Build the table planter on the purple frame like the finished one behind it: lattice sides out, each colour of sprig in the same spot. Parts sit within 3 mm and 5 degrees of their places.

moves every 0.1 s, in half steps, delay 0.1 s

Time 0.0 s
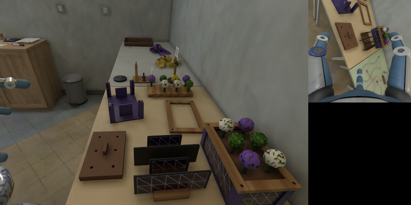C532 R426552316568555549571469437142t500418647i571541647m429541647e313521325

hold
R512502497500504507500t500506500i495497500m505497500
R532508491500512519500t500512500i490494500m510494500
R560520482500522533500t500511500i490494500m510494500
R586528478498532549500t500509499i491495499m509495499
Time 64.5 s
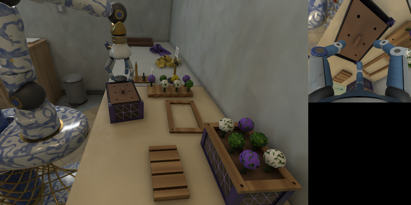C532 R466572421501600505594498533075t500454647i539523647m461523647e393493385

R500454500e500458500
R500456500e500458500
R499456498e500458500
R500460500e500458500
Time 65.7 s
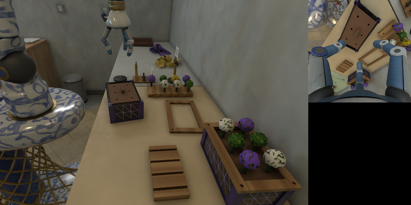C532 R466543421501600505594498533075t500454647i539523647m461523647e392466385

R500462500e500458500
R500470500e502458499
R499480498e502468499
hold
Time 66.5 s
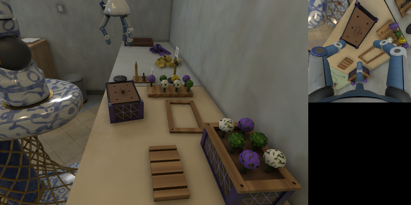C532 R465534421501600505594498533075t500454647i539523647m461523647e393455385

R517510496
R533524493500504500500
R555540488498506501500
R574552485498508501500
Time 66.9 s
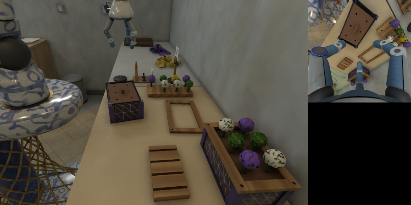C532 R470538420501600504595498532075t500454647i539523647m461523647e397455384

R587562484500510500500
R593568482499512498500
R595570481497512499500
R597570480499510498500
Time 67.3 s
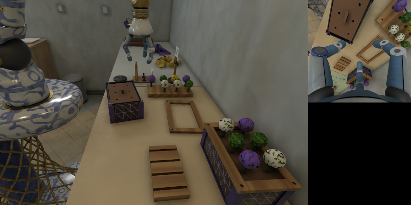C532 R492553416499600503597500523075t500454647i539523647m461523647e423464380

R597570480499510498500
R597570480499512498500
R597570480499512498500
R595570481499510498500
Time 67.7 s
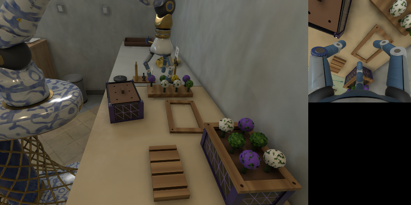C532 R513569412498600503599501515075t500454647i539523647m461523647e443478380

R597570480499510498500
R595570481499512498500
R589574483498510497500
R578576485498508497500
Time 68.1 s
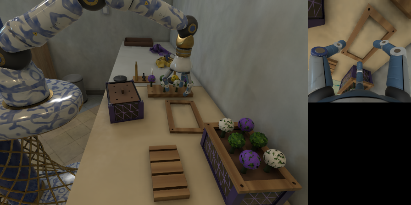C532 R530582408498600502600502508075t500454647i539523647m461523647e455494383

R559578488499508498500
R536574493
R519558497
R509540499
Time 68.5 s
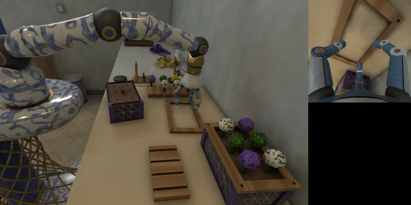C532 R541600406498600502600502503075t500454647i539523647m461523647e465518387

R503522501
hold
R500500500
hold
hold
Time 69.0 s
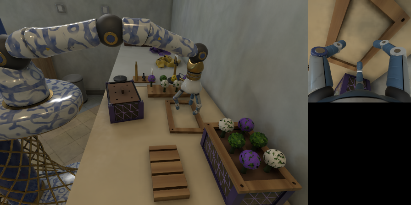C532 R542603406499600502600501503075t500454647i539523647m461523647e466520387

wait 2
R500514500499502498500t500495500i505503500m495503500
R500528500t500489500i510506500m490506500
R500534500t500484500i514508500m486508500
R500532500t500482500i516509500m484509500
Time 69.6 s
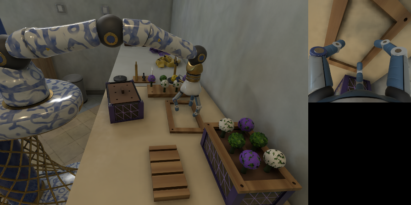C532 R542607406499600501600501502089t500447647i545526647m455526647e466522387

R500526500
R500520500
Rt500494499
Ri502504499m498504499
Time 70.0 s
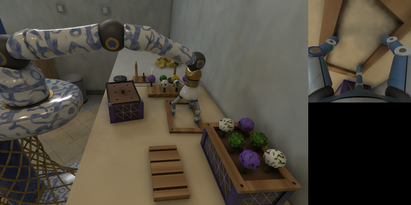C532 R542611406499600501600501502113t500437647i558531647m442531647e467524388

Rt500492499i502504499m498505499
Rt500491499i503505499
R502500499t500490498i503506499m497506499
R502488499t500489498m497507499
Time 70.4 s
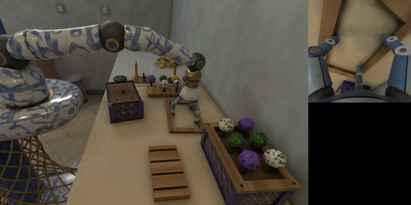C532 R542612406499600501600501502113t500437647i558531647m442531647e467524388

R500468500i503507499
R496436500t500487498i504508499m496508499
R485412503t500486497m496508498
R459400507500496500500i504509498m496509498e470400479
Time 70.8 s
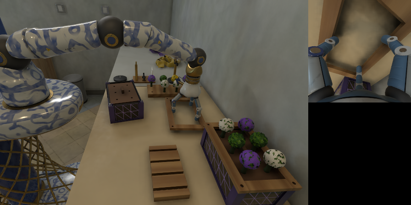C532 R542605406499600501600500503113t500437647i558531647m442531647e466519387

R429402515501492502500t500485497m496510498
R402422521501490502500t500483496i504510498m495510498
R383446526499488503500t500482496m495511498
R373458525499486503500t500481496i505511498
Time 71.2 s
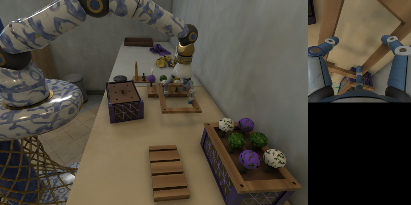C532 R528586409500600501600500508113t500437647i558531647m442531647e456495383

R370462527499486503500t500480495m495512497
R370466527499488503500t500479495i505512497m494512497
R373466528499486503500m494513497
R373466528500486504500t500478495i506513497
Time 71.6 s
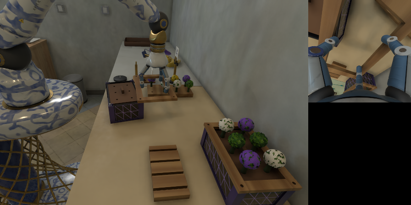C532 R500577415500600500598499517113t500437647i558531647m442531647e438474382

R374472527500486504500t500478494i506514497m493514497
R391500523501488502500t500477494
R412530519501490502500m493515496e471484502
R448542512t500476493i507515496e503502501
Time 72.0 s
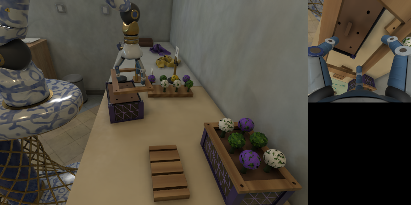C532 R475573420501600500596499527113t500437647i558532647m442531647e420462384

R481540503m493516496
R494526502t500475493i507516496
Rm492517496
R500500500t500474493i507516496
